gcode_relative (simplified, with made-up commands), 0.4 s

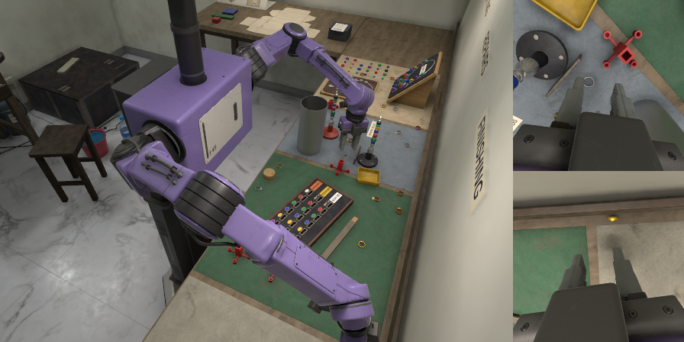R 640 -259 96, 29 7 -95, 16 -99 -3, 38. L 395 428 80, 1 -7 -100, -82 -57 4, 37. Base. Camera 563 -606 930, -34 62 -70, 88 47 -1

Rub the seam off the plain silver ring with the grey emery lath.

T1 G91 G1 X11.1 Y-8.0 Z-23.5 A-0.5 B-0.3 C-3.0 S38.0
T2 G91 G1 X-3.6 Y14.1 Z-25.1 A1.5 B0.0 C-2.2 S37.4
